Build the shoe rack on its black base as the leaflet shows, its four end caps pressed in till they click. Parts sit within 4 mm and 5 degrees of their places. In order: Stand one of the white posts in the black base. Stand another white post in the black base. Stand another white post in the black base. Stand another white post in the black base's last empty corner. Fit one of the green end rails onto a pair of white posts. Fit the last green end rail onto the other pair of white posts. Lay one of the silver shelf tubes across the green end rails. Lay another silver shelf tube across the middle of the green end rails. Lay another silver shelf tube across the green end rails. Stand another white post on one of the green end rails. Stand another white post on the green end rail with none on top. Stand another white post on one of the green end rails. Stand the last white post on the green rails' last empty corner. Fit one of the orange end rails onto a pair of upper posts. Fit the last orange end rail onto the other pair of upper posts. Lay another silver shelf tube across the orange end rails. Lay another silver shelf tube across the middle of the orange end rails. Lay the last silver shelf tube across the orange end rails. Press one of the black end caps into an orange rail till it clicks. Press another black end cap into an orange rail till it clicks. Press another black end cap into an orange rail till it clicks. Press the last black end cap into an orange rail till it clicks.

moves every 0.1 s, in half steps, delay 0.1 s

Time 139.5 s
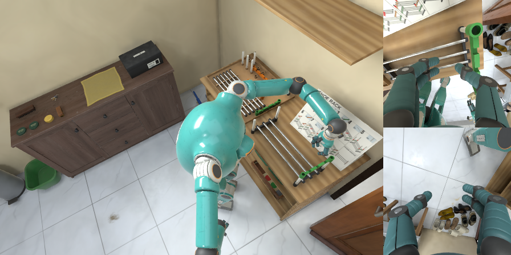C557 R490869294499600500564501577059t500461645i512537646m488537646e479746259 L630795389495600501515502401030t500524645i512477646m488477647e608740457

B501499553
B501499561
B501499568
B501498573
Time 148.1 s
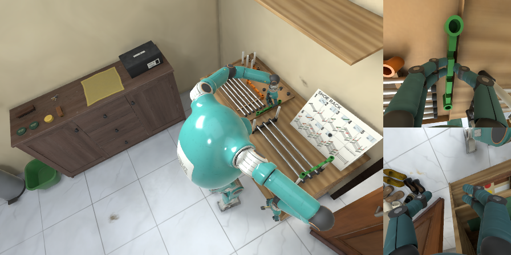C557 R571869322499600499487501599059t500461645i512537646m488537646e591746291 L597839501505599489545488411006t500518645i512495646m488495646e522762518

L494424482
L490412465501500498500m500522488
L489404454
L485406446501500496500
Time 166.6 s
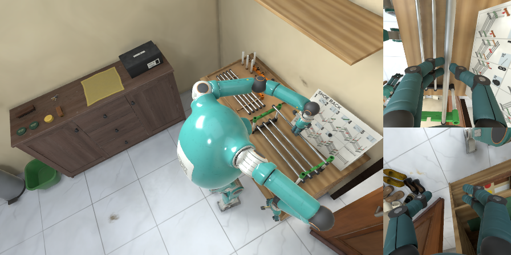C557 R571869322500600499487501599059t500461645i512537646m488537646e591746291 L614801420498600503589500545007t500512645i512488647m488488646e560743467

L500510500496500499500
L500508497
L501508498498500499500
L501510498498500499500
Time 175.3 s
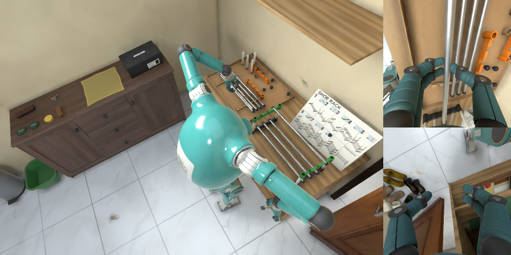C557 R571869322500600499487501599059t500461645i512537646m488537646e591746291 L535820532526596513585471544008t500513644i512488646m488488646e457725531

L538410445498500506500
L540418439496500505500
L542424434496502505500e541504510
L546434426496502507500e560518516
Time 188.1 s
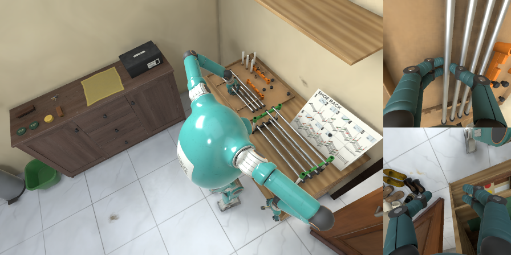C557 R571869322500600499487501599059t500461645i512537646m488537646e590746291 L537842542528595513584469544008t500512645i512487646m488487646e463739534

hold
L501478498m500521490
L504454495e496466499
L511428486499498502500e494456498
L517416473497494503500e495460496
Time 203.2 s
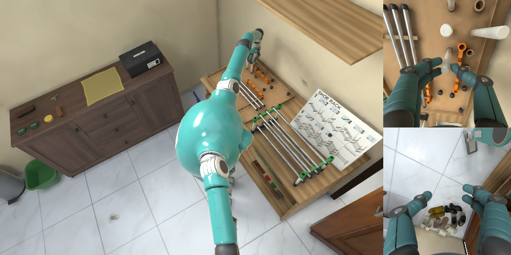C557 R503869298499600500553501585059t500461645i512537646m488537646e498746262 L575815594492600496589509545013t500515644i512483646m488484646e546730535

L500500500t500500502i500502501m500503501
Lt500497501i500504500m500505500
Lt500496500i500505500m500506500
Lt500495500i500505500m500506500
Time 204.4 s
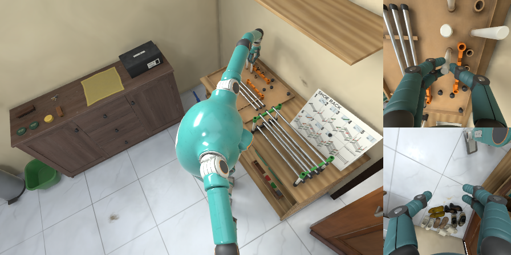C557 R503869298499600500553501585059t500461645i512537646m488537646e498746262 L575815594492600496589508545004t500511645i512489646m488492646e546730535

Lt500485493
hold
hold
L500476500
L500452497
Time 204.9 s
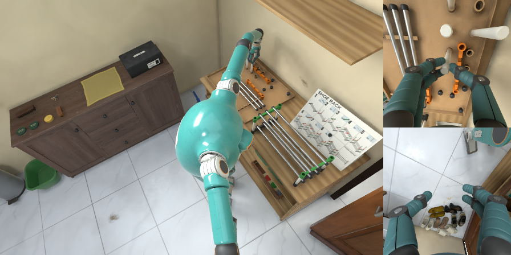C557 R503869298499600500553501585059t500461645i512537646m488537646e498746262 L575815594492600496589509545003t500511645i512489646m488492646e546730535

L502440486
L506442468
L510444441
L512444419
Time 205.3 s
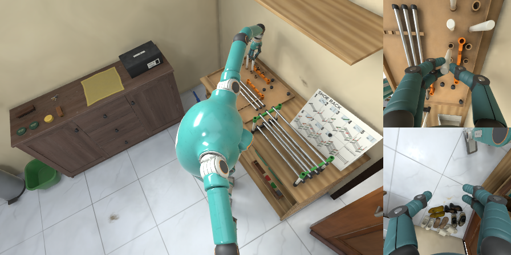C557 R503869298499600500553501585059t500461645i512537646m488537646e498746262 L576802589492600497589508545003t500511645i512489646m488492646e541719535

L515446406e435436493
L516452399e441452493
L517458395
L516462393
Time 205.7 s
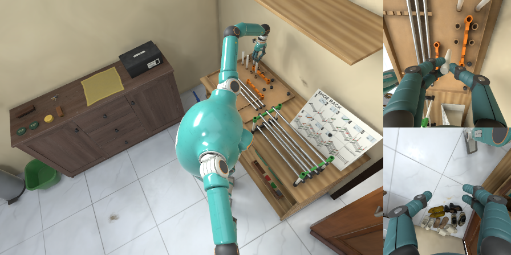C557 R503869298499600500553501585059t500461645i512537646m488537646e498746262 L580791569493600497589508545003t500511645i512489646m488492646e528705533

L517462395
L517466395
L516468393
L516466393e487490497
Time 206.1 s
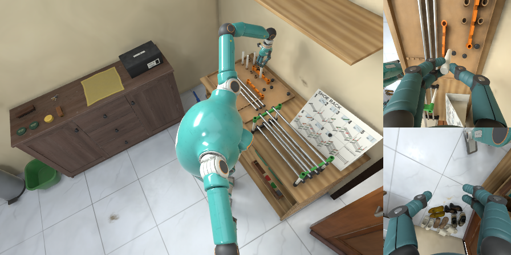C557 R503869298499600500553501585059t500461645i512537646m488537646e498746262 L584783546493600497589508545003t500511645i512489646m488492646e521698530

L517466395e493498499
L517468395
L517472392
L517470392
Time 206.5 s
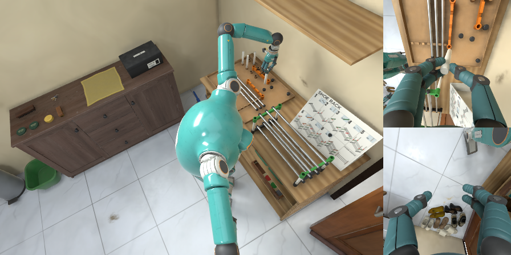C557 R503869298499600500553501585059t500461645i512537646m488537646e498746262 L587776524492600497589508545003t500511645i512489646m488492646e520697530

L515474391
L515474391
L517476392
L517478392
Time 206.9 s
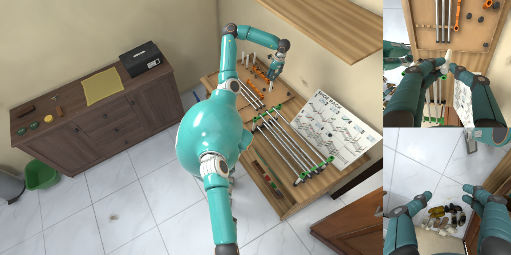C557 R503869298499600500553501585059t500461645i512537646m488537646e498746262 L591770500492600497589508544003t500511645i512489646m488492646e525699530

L515480391
L515480391
L515482388
L515484391e610558471
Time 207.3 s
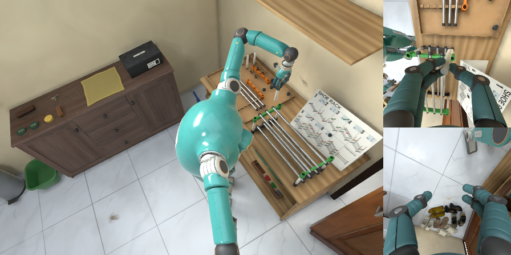C557 R503869298499600500553501585059t500461645i512537646m488537646e498746262 L594766477492600497589508544003t500511645i512489646m488492646e542709531

L514488389
L514488387
L512492388
L514492389
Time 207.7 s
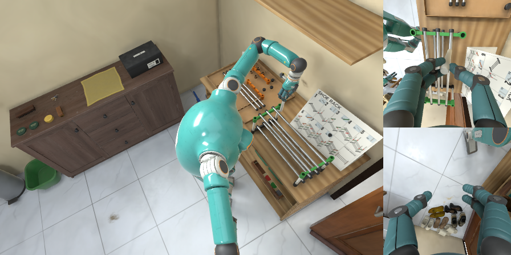C557 R503869298499600500553501585059t500461645i512537646m488537646e498746262 L597763453492600497589509544003t500511645i512489646m488492646e566721522

L512496388e583512413
L511496387e568492411
L510498388e558488408
L510498388
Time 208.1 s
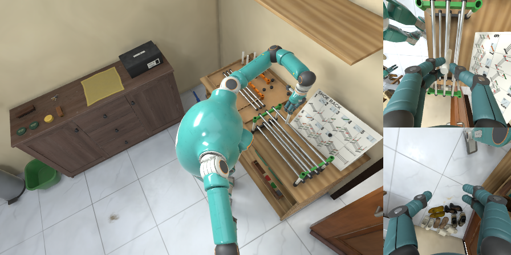C557 R503869298499600500553501585059t500461645i512537646m488537646e498746262 L599762429492600497589509544003t500511645i512489646m488492646e585723503

L512502388
L512502388
L510504388e526480402
L510504388e516474402
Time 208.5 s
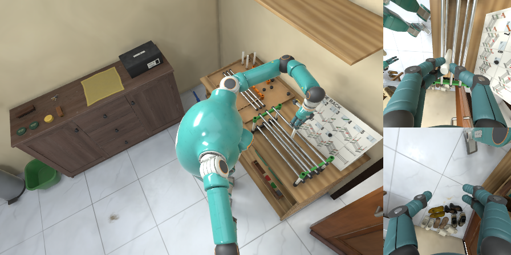C557 R503869298499600500553501585059t500461645i512537646m488537646e498746262 L602762405491600497589509544003t500511645i512489646m488492646e595723481

L510504388
L510506388i500514494m500511495
L511512390
L513510391
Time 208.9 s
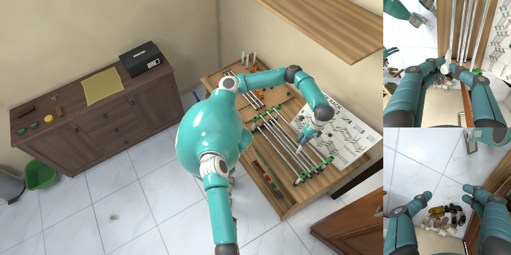C557 R503869298499600500553501585059t500461645i512537646m488537646e498746262 L604764381491600497589509544003t500511645i512489646m488492646e598720458

L510512397
L510512407
L508510431
L506506455
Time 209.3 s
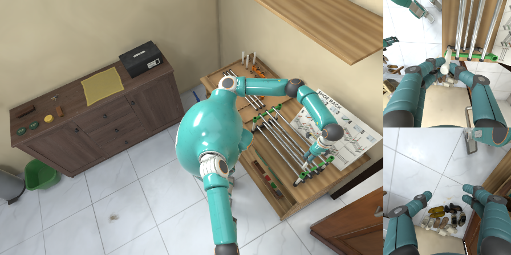C557 R503869298499600500553501585059t500461645i512537646m488537646e498746262 L606767360492600497589509544003t500511645i512489646m488492646e595720435

L504502480
hold
L502500501498500499500
hold
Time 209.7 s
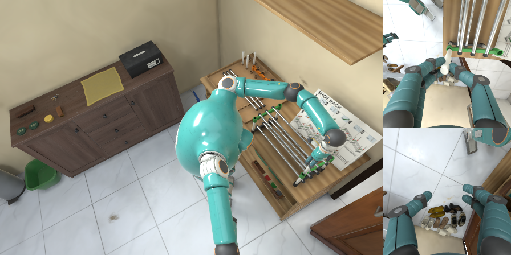C557 R503869298499600500553501585059t500461645i512537646m488537646e498746262 L607767356492600497589509544003t500511645i512489646m488492646e592720429

hold
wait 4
L500502500
L498506499
L498512499500500503500
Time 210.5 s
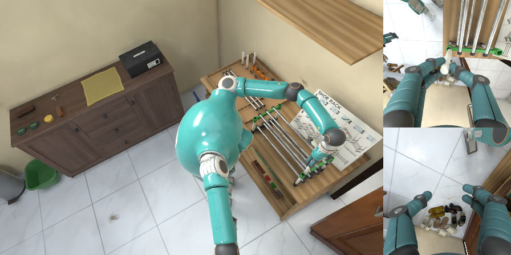C557 R503869298499600500553501585059t500461645i512537646m488537646e498746262 L607767356492600496589509544003t500511645i512489646m488492646e593720430

L498512499
L500512500500500503500
L500510500
L501508498
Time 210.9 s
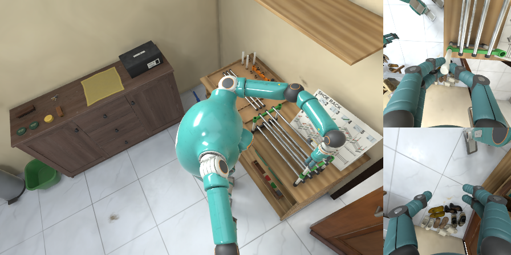C557 R503869298499600500553501585059t500461645i512537646m488537646e498746262 L607770356490599496589510544003t500511645i512489646m488492646e593722429

L501508498
L500510500
L500512500
L500510500
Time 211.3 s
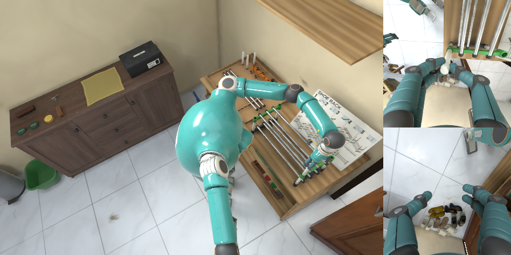C557 R503869298499600500553501585059t500461645i512537646m488537646e498746262 L607772355490599496589510544003t500511645i512489646m488492646e593723429

L500510500
L500510500
L500512500
L498512499
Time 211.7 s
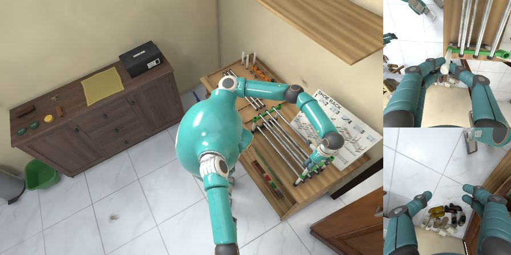C557 R503869298499600500553501585059t500461645i512537646m488537646e498746262 L607774355490599496589510544003t500511645i512489646m488492646e593724429

L500510500
hold
hold
L500500500
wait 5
Lt500491496i500509496m500506497
Lt500498500i500502500m500501500
Lt500501500i500499500m500499500
Lt500502500i500497500m500498500
L500502500502500501500t500503500i500496500m500497500
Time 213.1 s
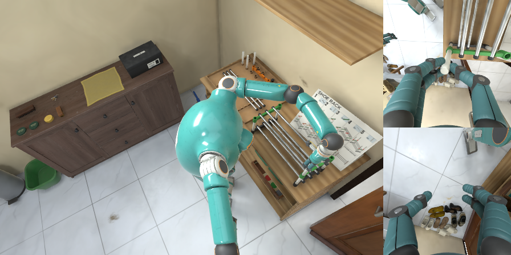C557 R503869298499600500553501585059t500461645i512537646m488537646e498746262 L607775355490599496589510544006t500512645i512488647m488491647e593725429

Lt500506500i500494500m500491500
Lt500508500i500493500m500489500
Lt500505500i500496500m500492500
Lm500496500
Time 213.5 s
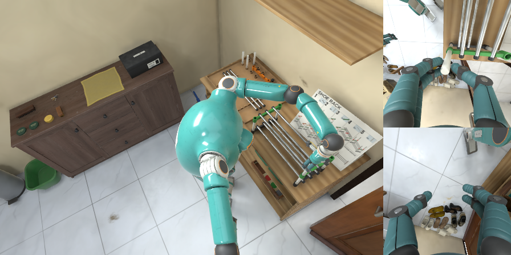C557 R503869298499600500553501585059t500461645i512537646m488537646e498746262 L607775355490599497589510544017t500518645i512483647m488484647e593725429

hold
L500492500t500504500i500496500m500496500
L500472500
L500456503t500503500i500497500m500497500
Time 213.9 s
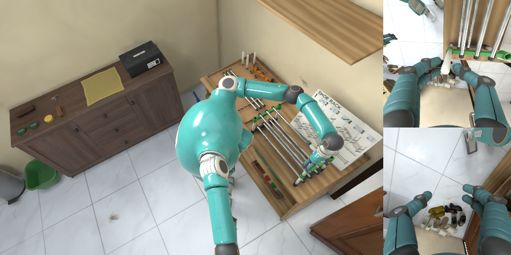C557 R503869298499600500553501585059t500461645i512537646m488537646e498746262 L607775355490599497589510544024t500521645i512480647m488480647e593724429

L501454506
L502458520
L507462545
L509468570
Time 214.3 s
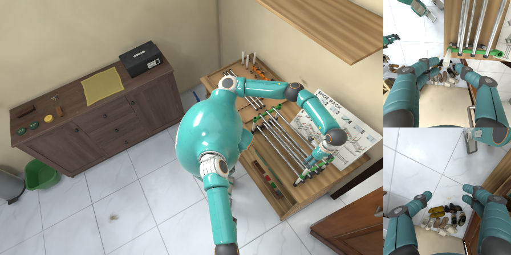C557 R503869298499600500553501585059t500461645i512537646m488537646e498746262 L607766357490599497589510544030t500524645i512477647m488477647e593719430

L513480591500502500500
L512490601
L512500604500504500500
L512508604
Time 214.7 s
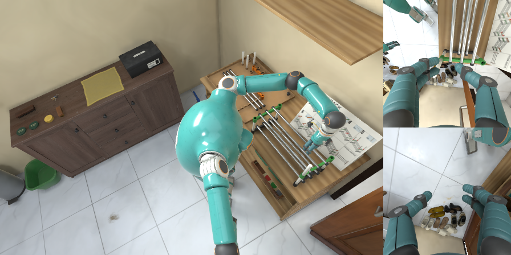C557 R503869298499600500553501585059t500461645i512537646m488537646e498746262 L609761375491599497589510544030t500524645i512477647m488477647e597718448

L512512604502504501500
L514514602
L514512602500502500500
L512510604500504500500
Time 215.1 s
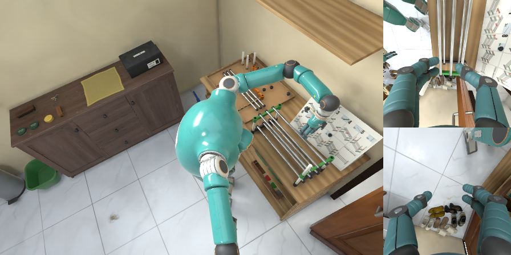C557 R503869298499600500553501585059t500461645i512537646m488537646e498746262 L612763397490599497590510541030t500524645i512477647m488477647e597720470

L512508604
L512508601502502501500
L511506593502502501500
L511504577
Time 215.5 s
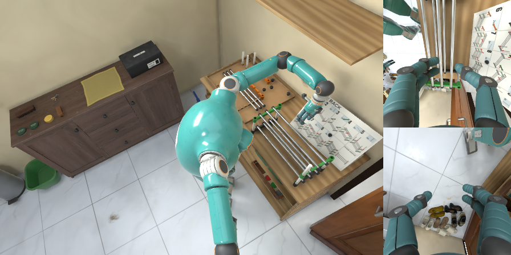C557 R503869298499600500553501585059t500461645i512537646m488537646e498746262 L615765419491599497591510540030t500524645i512477647m488477647e592722489

L509502555501502498500
L506502534
L501500514
hold
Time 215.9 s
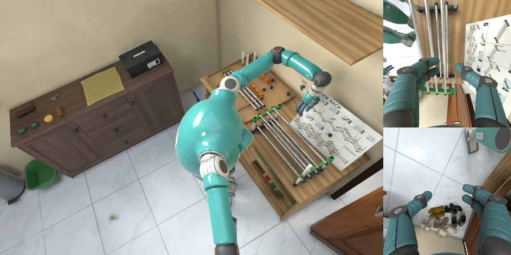C557 R503869298499600500553501585059t500461645i512537646m488537646e498746262 L616766432491600497592509538030t500524645i512477647m488477647e587722499

hold
hold
B498502501
B495507504
B491513507
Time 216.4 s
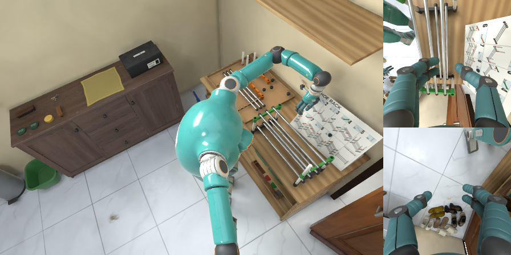C557 R503869298499600500553501585059t500461645i512537646m488537646e498746262 L616765433491600498592509539030t500524645i512477647m488477647e587722499

B487519510
B484523512
B481527515
B478531517
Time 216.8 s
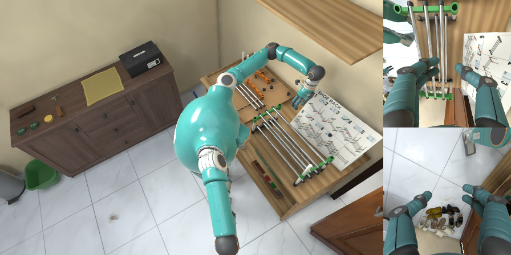C557 R502869307499600500551501586059t500461645i512537646m488537646e498746271 L612765444491600497591509541030t500524645i512477647m488477647e581722510

B476534518
B474536519
B474536520
B474536520
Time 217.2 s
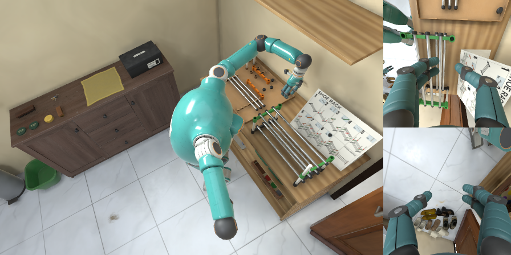C557 R501869323499600500546501589059t500461645i512537646m488537646e498746287 L603765467491600497588509546030t500524645i512477647m488477647e568722530

B475534519
B477532517
B479530516
B482526514
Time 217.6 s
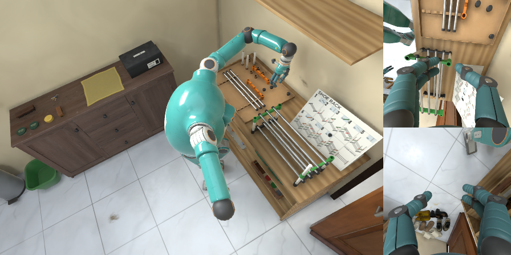C557 R497869341499600500541501591059t500461645i512537646m488537646e498746304 L591765490491600496586509551030t500524645i512477647m488477647e553722551

B485521511
B489516508
B493511506
hold
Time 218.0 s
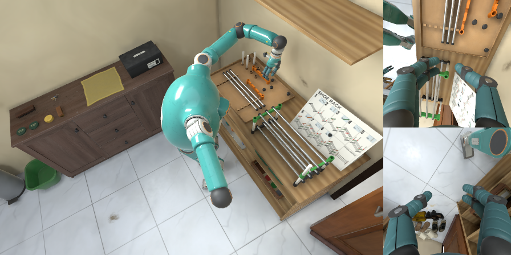C557 R495869352499600499538501593059t500461645i512537646m488537646e496746315 L583765504492600496584509554030t500524645i512477647m488477647e543722564

hold
hold
hold
hold
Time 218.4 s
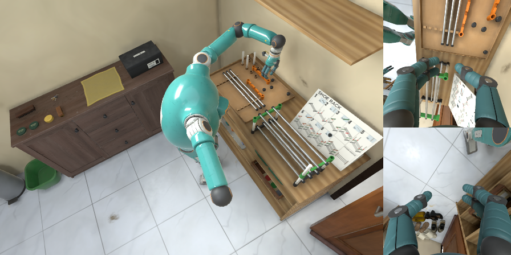C557 R495869353499600500537501593059t500461645i512537646m488537646e496746316 L583765505491600496584509554030t500524645i512477647m488477647e542722565

hold
hold
hold
L496508520
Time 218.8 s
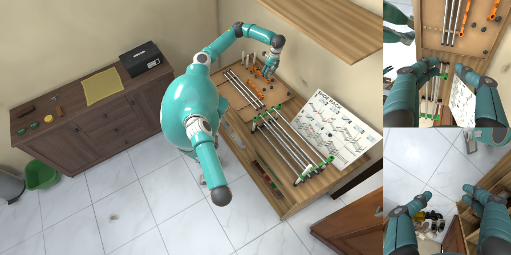C557 R495869353499600500537501593059t500461645i512537646m488537646e496746316 L583765505492600496584509554030t500524645i512477647m488477647e542722565

L494516545
L491526570
L488532586500502500500
L486536598
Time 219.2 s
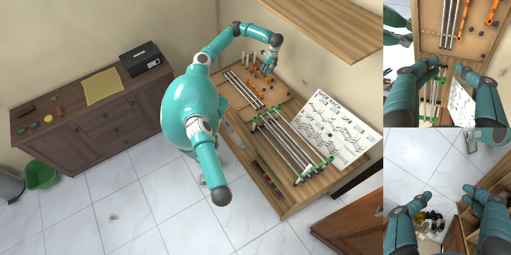C557 R495869353499600500537501593059t500461645i512537646m488537646e496746316 L582769514492600496584509554030t500524645i512477647m488477647e537723571

L487538601500504500500
L487538601
L485540599500504500500
L485540599501504498500
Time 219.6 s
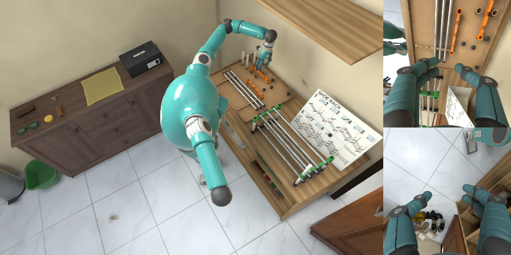C557 R495869353499600500537501593059t500461645i512537646m488537646e496746316 L579777535492600496585509552030t500524645i512477647m488477647e523723581

L487540601501504498500
L487538601500504500500
L486540598500504500500
L488540599
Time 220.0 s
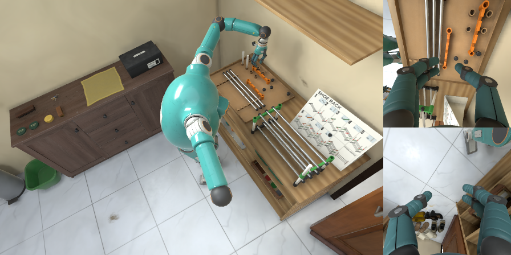C557 R495869353499600500537501593059t500461645i512537646m488537646e496746316 L576785556492600496586509550030t500524645i512477647m488477647e511722587

L488540599501504498500
L487540601
L485540599500504500500
L485540599500504500500
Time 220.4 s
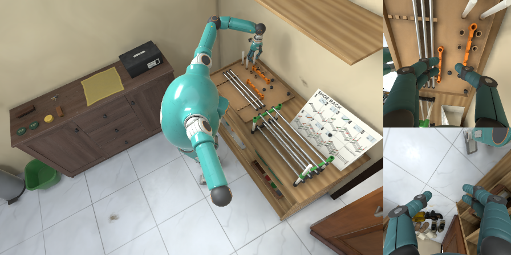C557 R495869353499600500537501593059t500461645i512537646m488537646e496746316 L573794578492600496588509548030t500524645i512477647m488477647e504721590

L486538598501504498500
L488534589
L490532575
L491524558500502500500
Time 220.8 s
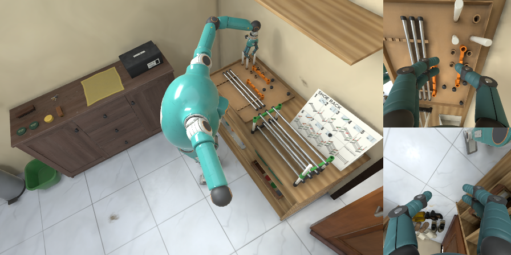C557 R495869353499600500537501593059t500461645i512537646m488537646e496746316 L570802598493600496589508545030t500524645i512477647m488477647e503723591

L494518542
L498508522e507498498
Le504494498
L502498501
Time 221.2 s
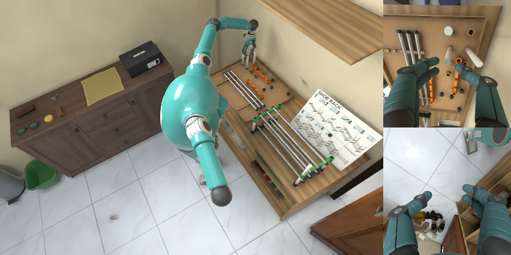C557 R495869353499600500537501593059t500461645i512537646m488537646e496746316 L568806608492600496589509544030t500524645i512477647m488477647e504725591

hold
hold
hold
hold
L500514497t500495500i500505500m500505500
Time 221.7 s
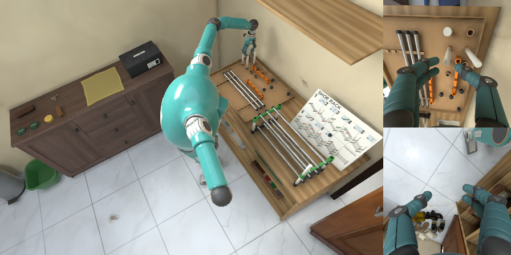C557 R495869353499600500537501593059t500461645i512537646m488537646e496746316 L568806608493600496589508545030t500524645i512477647m488477647e504725590

L500526497
L500534500t500499500i500501500m500501500
L502530501t500495499i500504499m500504499
L500528500t500499500i500501500m500501500
